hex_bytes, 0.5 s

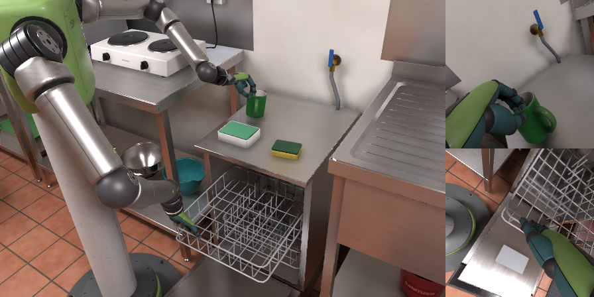R -238 983 917, -33 85 -41, 54 53 66, 30, tips 55 104 74, 27 144 96, 4 154 102, -18 142 100, -39 121 88. L 61 692 1396, 37 92 9, -69 34 -64, 0, tips 15 -45 123, 24 -61 125, 7 -59 125, -10 -40 64, -21 -40 58. Camera 1361, -4 56 83, 100 7 0

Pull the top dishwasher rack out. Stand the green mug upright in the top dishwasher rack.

7485499777BE7A471BAE98008008007FC7E88168008008008088347D08008008008067F17F381B7F9809FFF7FF8128007FE7FE7FD7F980C7EE8018017D57FB7FE7DB
